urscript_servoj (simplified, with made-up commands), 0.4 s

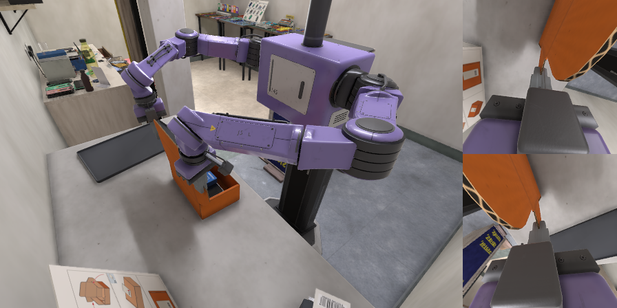R joints 100 43 78 88 -43 -102 -5, 540 -193 997, -9 10 -99, 98 -16 -11, 2. L joints 96 35 83 89 -46 -102 10, 529 115 996, -8 -11 -99, -96 -26 11, 2. Torso joints 780. Base. Camera 694 530 1465, -42 -66 -63, -84 54 0
right: servoj([1.7370, 0.7561, 1.3649, 1.5350, -0.7476, -1.7885, -0.0947])
right: rq_move(251)
left: servoj([1.6807, 0.6072, 1.4455, 1.5487, -0.7979, -1.7780, 0.1698])
left: rq_move(250)
set_torso([0.780])
set_base([0.000, 0.000, 0.0000])

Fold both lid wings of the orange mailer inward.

right: servoj([1.7878, 0.7833, 1.3148, 1.6341, -0.7836, -1.7313, 0.2993])
right: rq_move(254)
left: servoj([1.7404, 0.6146, 1.3780, 1.6267, -0.8178, -1.7092, 0.5437])
left: rq_move(254)
set_base([0.000, 0.000, 0.0004])
